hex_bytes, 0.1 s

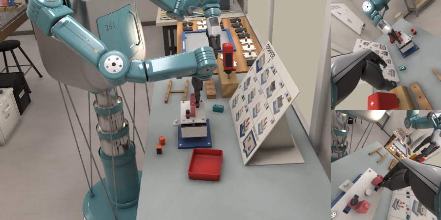R 61 659 1192, -5 100 4, 3 -3 100, 0, tips 14 44 124, 17 52 125, 7 44 68. L 145 580 1407, 0 100 0, -14 0 99, 37, tips 15 -11 124, 15 -82 126, 6 -44 75. Base. Camera 1599, -4 51 86, 100 9 0

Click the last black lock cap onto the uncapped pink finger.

800800800800800800FF68008008008008008008008008008008008008008008009D3800800800800800800800800800800800800
